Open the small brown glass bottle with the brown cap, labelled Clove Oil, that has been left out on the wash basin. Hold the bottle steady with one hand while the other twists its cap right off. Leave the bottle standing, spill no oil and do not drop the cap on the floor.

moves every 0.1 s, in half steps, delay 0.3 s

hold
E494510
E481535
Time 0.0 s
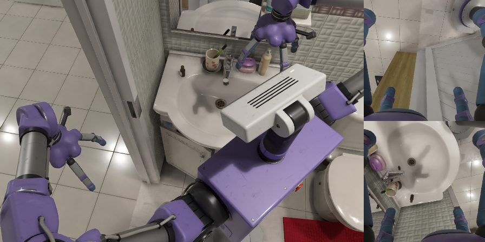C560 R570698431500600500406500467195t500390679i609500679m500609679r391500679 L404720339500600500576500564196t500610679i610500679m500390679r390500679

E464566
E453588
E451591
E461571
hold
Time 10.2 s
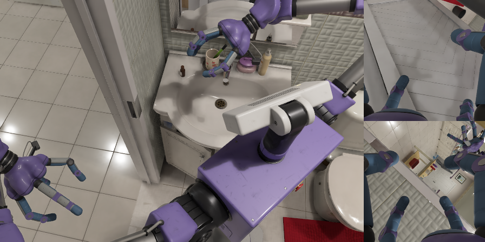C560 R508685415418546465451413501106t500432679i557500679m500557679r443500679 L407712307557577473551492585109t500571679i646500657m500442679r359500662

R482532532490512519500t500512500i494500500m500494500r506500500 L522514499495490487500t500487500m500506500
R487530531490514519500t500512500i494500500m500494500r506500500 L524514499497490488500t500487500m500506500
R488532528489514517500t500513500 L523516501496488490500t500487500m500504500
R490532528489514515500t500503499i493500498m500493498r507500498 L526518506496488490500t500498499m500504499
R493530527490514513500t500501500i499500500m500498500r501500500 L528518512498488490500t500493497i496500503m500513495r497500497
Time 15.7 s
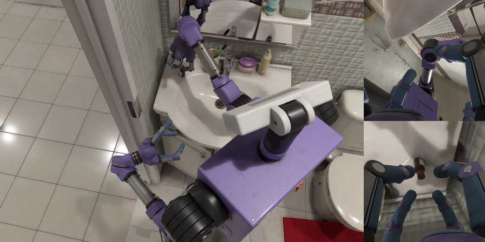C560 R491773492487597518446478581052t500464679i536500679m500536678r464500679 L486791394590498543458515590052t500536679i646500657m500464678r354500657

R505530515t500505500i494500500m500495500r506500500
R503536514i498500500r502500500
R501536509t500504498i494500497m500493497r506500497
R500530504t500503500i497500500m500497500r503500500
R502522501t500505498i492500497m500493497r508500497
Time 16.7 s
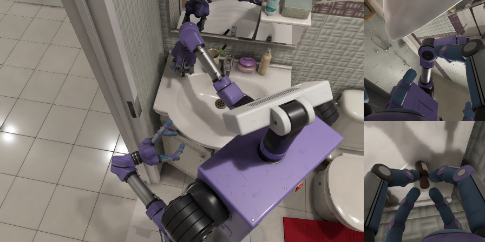C560 R492784495487597519446477581032t500474678i525500677m500526677r475500677 L486791394590498543458515590052t500536679i646500657m500464678r354500657

Rt500505500i496500500r504500500
Rt500506500i494500500m500495500r506500500
Rt500506500i494500500m500494500r506500500
Rt500505500i495500500m500494500r505500500
Rt500506500i494500500m500494500r506500500
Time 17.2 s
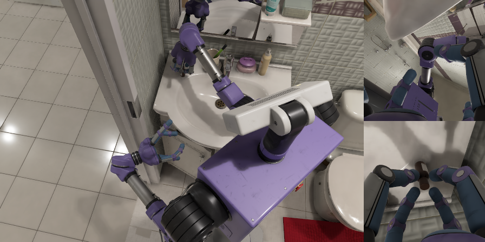C560 R492785495487597519446477581032t500474679i525500679m500526679r475500679 L486791394590498543458515590052t500536679i646500657m500464678r354500657

Rt500506499i494500499m500493499r506500499
Rt500506499i494500499m500493499r506500499
Rt500503498i495500497m500495497r504500497
Rt500508495i488500493m500487492r512500493
Rt500513492i481500488m500480487r519500488
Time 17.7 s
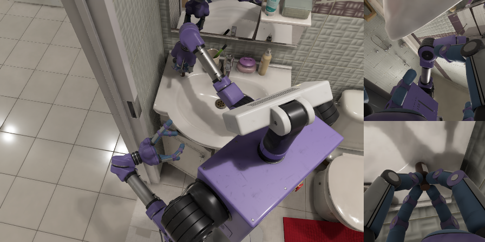C560 R492785495487597519446477581016t500483679i518500680m500518680r483500679 L486791394590498543458515590052t500536679i646500657m500464678r354500657

Rt500515491i479500487m501479487r521500487
Rt500512493i483501490m501483491r518500490
Rt500510494i487501492m501487493r514499492
hold
hold
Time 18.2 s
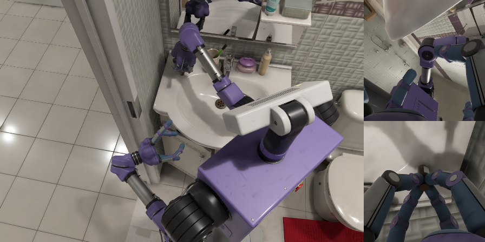C560 R492785495487597519446477581011t500484679i515499678m499515678r485500678 L486791394590498543458515590052t500536679i646500657m500464678r354500657

Ri486501493
hold
hold
hold
R500480496 L506502502
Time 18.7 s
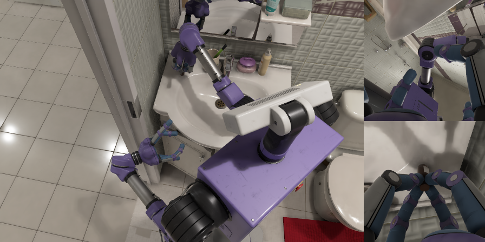C560 R492785495487597519446477581011t500485679i515499678m499515678r485500678 L486791394590498543458515590052t500536679i646500657m500464678r354500657

R498460488500498500500 L513502505
R496446474502490505500t500511494i485501491m501486492r515498491 L520502509
R495448456502480510500 L526504511
R499462441501474513500t500512493i483501490m501484491r517498490 L529504512
R504480434500470515500t500514493i481501489m501482490r519498489 L531504515
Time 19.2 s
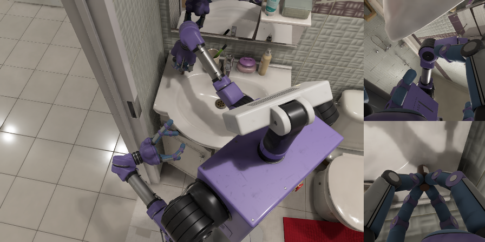C560 R492782495487597519446477581011t500485679i515499679m500515678r485500678 L487791394590498543458515590052t500536679i646500657m500464678r354500657

R512494431500466515500t500514492i480501488m501481489r520498488 L529504514
R516500426500466515500 L524504510
R519506423497466516500 L517504507
R519508423497466516500 L511502505
R522510422496464516500
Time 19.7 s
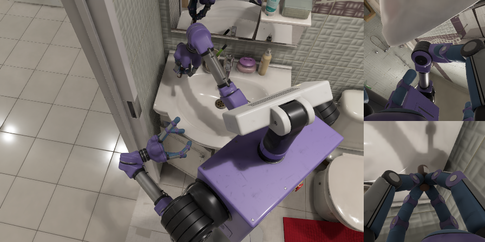C560 R492772479471594516432468565011t500485679i515499678m499515678r485500678 L495792398590498543458515590052t500536679i646500657m500464678r354500657

R523510419496464514500
R526510418496464514500
R526508418495464513500
R527506416495464513500
R525506415495464513500
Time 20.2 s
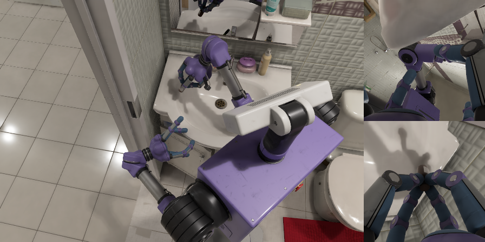C560 R497773458454589504420457542011t500485679i515499678m499515678r485500678 L498793399590498543458515590052t500536679i646500657m500464678r354500657

R528506414493464512500
R528506414493464512500
R529506415495464513500
R529504417495464513500t500515491m502482489r520497488
R527504427493468510500
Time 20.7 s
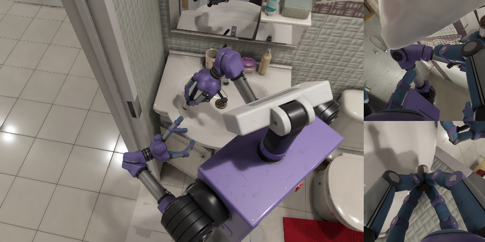C560 R503774435446583485416448517011t500485679i515499678m499515678r485500678 L498793399590498543458515590052t500536679i646500657m500464678r354500657

R521502439494474508500
R516502457495480507500
R511502474497488503500
R505502487497494501500
hold
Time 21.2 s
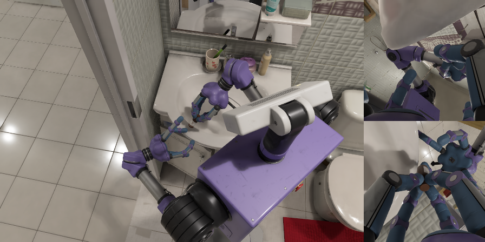C560 R510775414445576467420440495011t500485679i515499678m499515678r485500678 L498793399590498543458515590052t500536679i646500657m500464678r354500657

hold
Rt499511494i487502493m503488494r514497492
Rt499511494
R495506496t499511494
R489514489t499511494i486501492
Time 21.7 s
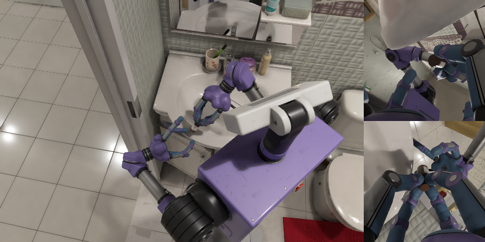C560 R512775410445575462422438491011t500485679i515499678m499515678r485500678 L498793399590498543458515590052t500536679i646500657m500464678r354500657

R483520484
R480526481 Lt500494500m500504501
R480526481
R484522482t499512493i484501491m502485492r516497491 Lm500505500
R488516488t499514492i482501489m502483490r518497489 Lt500497499i500500501m500504498
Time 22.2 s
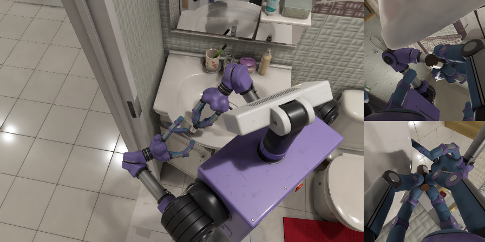C560 R510778408445575462422438491011t500485679i515500679m500516679r485500678 L498793399590498543458515590052t500536679i646500657m500464678r354500657

R492510492t499511494i486501492m502487493r514496492 Lt500494497i496500503m500509496r504500504
R497504497t499511494 Lt500499500i500500501m500501500r499500500
Rm502488493 Lt500501501
R500500500t499511493 Lm500497502r499500499
Lt500496501m500503501
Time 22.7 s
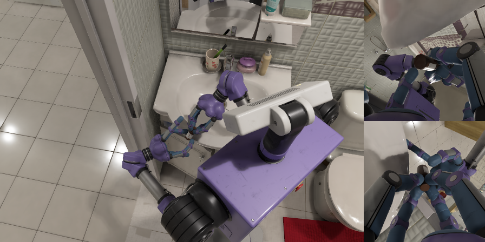C560 R506783404445575462422438492011t500485679i515500679m500516679r485500678 L498793399590498543458515590038t500528678i645500658m500471678r354500658

Lt500495500
Lt500494500m500505500
Lt500494500m500506500
Lt500495500m500505500
Lt500494500m500506500
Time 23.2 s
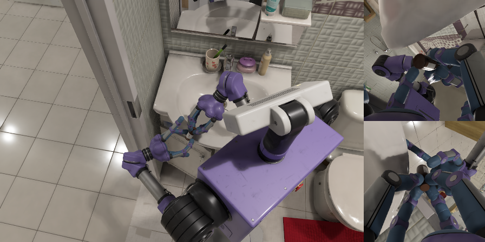C560 R506783404445575462422438491011t500485678i515500679m500516679r485500678 L498793399590498543458515590034t500526679i646500658m500473679r356500659

Lt500500499m500503499
Lt500491495i497500502m500512493r500500499
Lt500483489i492500506m500524485r503500503
Lt500476486i492500506m500531480r507500505
Li492500506m500530481r507500506
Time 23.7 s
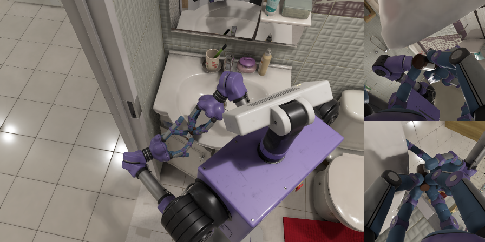C560 R506783404445575462422439492011t500485678i515500679m500516679r485500678 L498793399590499543458515589023t500520680i646500658m500478680r356500660

Lt500478487i492500506r508500506
Lt500479487i492500505r508500505
Li492500505r508500505
Li492500505r507500504
Li493500504r508500505
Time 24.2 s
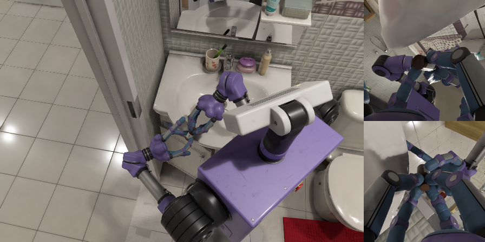C560 R505783404445575462422438492011t500485678i515500679m500516679r485500678 L498793399590498543458515589020t500519678i635500665m500479678r365500667

Li493500504r507500504
Li493500504r506500503
hold
Rt499512493i484501491m503486493r516497491 Li494500503r503500501
Rt499513493i483501490m503485492r518497490 Lr503500501
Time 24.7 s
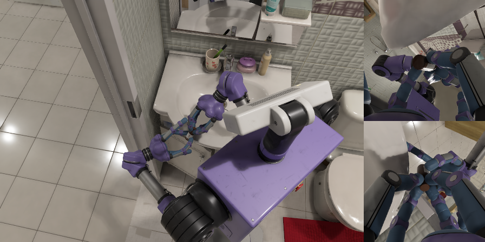C560 R505783404445575462422438492011t500485678i515500679m500516679r485500678 L498793399590498543458515589020t500519678i624500672m500479678r377500674

R500500500502498501500t499513493
R498498499507492505500t499513492 Li498500501r503500501
R496496500510486508500t499513492
R494496500513482510500t499514492
R494496500517478511500
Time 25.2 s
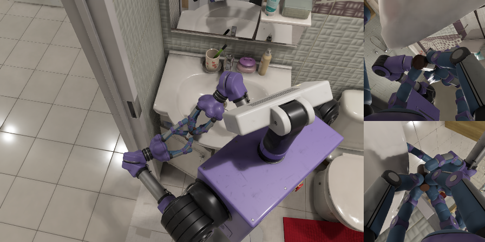C560 R506783404445575462422438491011t500485678i515500679m500516679r485500679 L498793399590498543458515589020t500519678i617500676m500479678r383500676

R496496498523468516500t499515491i480500488m503481489r520498488 L500500500
R498498499533454525500t499517490i478499486m504479487r522498486
R498498499543440531500t499519489i476498485m505476485r525500484
R498498499550432536500t499518489i477496485m507476485
R499498502554428538500t499518489i477494485m509477485r523504485
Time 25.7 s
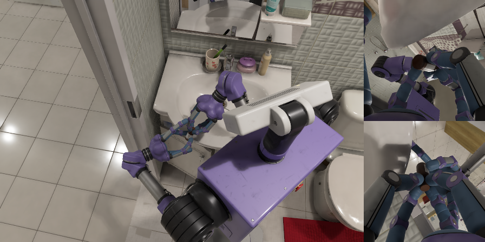C560 R505783404445575462432434467012t500485678i515502678m498516679r485498679 L497793399590498543458515589020t500518678i615500677m500479679r385500677

R500498500554428538500t499518489i477491485m510477485r522507486 Lt500480488m500531480
R500496500555428539500t499517489i477488485r521510486
R500496500555426539500t498517489i478486485m511478485r521511486
R499498502555426539500t498517489i477485485m512478485r521511486
R497498501554428538500t498518489m511478486r521511486
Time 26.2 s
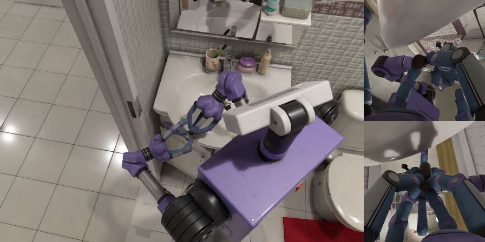C560 R504783404445574462491449414009t500486678i514507677m495515678r488493677 L497793399590498543458514589020t500518678i615500677m501479679r385500677

R497496501552432537500t498518489i475487484m509478486r521510486
R497496501545440532500t498518489m507478487
R498498499533454525500t499512493i482496490m503485492r513504492
R498498499518476514500t500503498i494501497m498496498r502500498
Rt500498500i499504499m496502500r496496501
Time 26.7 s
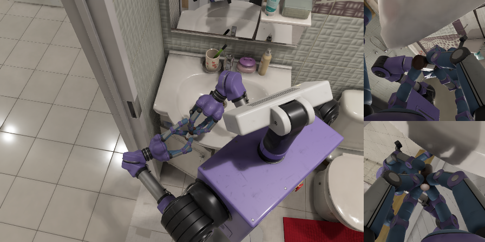C560 R505783404446575462555497416010t500485678i517502679m501515678r488497677 L497793399590498543458515589020t500518678i615500677m500479679r385500677

Rt500497500i501504499m496504500r494497501 Lm503531479
Rt500494500i504503499m497506500r491498501
Rt500486500i512502499m498514500r483500501
Rt500489500m498515500r486501501
Ri507499500m499509501r491502501
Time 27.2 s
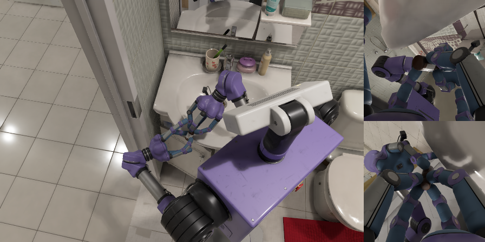C560 R504782404445575462574522436015t500483679i520499680m502518678r486498678 L497793399590499543458515589020t500518678i615500677m499479679r385500677

Rm500502501
R500500500 Lt500480488m498531479
hold
Ri499500500
hold
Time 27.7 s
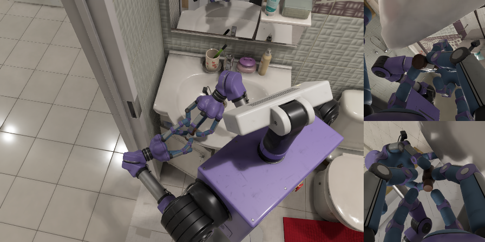C560 R504782404445575462574522436041t500471679i530501679m500532679r471499679 L497793399590498543458515589020t500518678i615500677m502479678r385500677

hold
R502502501495508496500m500499500r501500500
R506502500489518489500t500504498i494500497m500493497r506500497
R506502500488522488500t500501500i500499500m500499500r501500500 L502500501503500499500
R506502500486524487500t500504498i493500497m500493497r506500497 L502502501503500497500
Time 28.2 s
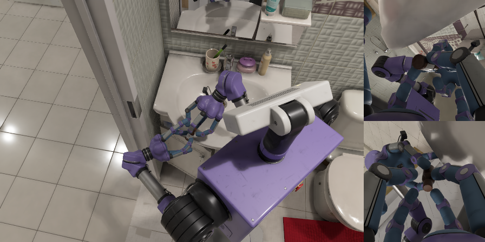C560 R504782404445575462573521435040t500470679i530500679m500530679r471500679 L497793399590498543458515590020t500518678i615500677m501479678r385500677

R504502500477534482500t500508497i489500495m500489495r511500495 L502502501502500496500
R502502501468546478500t500511495i484500492m500484492r516500492 L500502500502500496500
R500500500458560471500i489500495m500489495r512500495 L501502503504500495500
R500500500451570466500t500494504i511500506m500510506r490500506 L501502503504500495500
R498500499448574465500t500493504i507501504m500507504r494501504 L500502500503500497500
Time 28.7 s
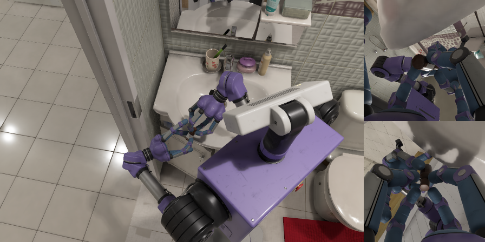C560 R506783404446576464555500417023t500477676i520500674m500520675r480500675 L498793399590496543458514590020t500518678i615500677m501479678r385500677

R500500500448574465500t500497501i501501501m500501501r499500500 L500502500503500497500
R500500500446574464500t500497502i503500502m500504502r496500502 L502502501503500497500
R500500500446574464500r496500502 L502500501502500496500
R500500500448574465500 L502500501
R500500500448574465500 L502500501501500498500
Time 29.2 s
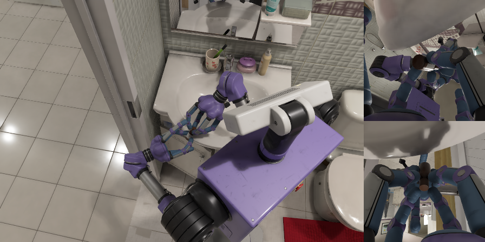C560 R506783404446576464488451414025t500477677i522500676m500521676r479500676 L498794399590492542459512590020t500519678i615500677m500479678r385500677

R500500500448576465500
R499500502448576465500 L500500500
R500500500448574465500
R500500500446574464500
R500500500446574464500
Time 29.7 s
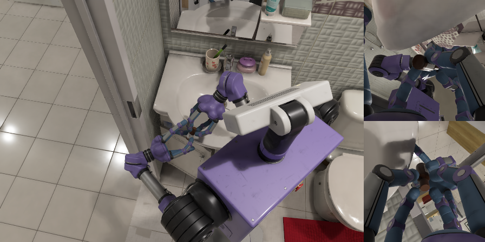C560 R506783404446576464427437476033t500473679i526500679m500526679r474500679 L498794399590490542459512590020t500519678i615500677m500479678r385500677

R500500500448574465500
R500500500448574465500
R500500500448576465500
R500500500448576465500
R500500500448574465500
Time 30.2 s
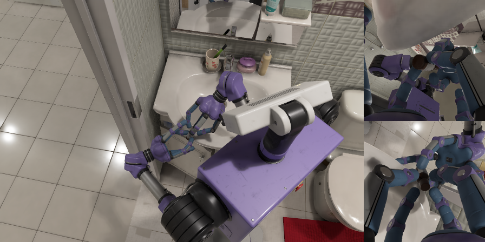C560 R506783404446576464422472556033t500473679i526500679m500526679r474500679 L498794399590490542459512590020t500519678i615500677m500479678r385500677

R500500500448574465500
R500500500449572467500
R500500500455562472500
R500500500468546478500
R500498500483524489500
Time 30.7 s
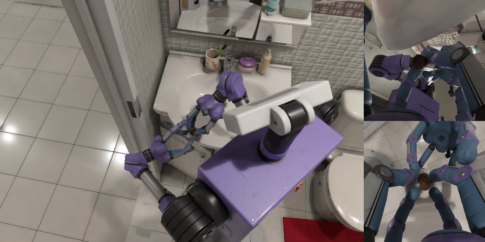C560 R506783404446576464479529593033t500473679i526500679m500526679r474500679 L498794399590490542459512590020t500519678i615500677m500479678r385500677

hold
hold
R498500499500500500500
hold
Lm498531479
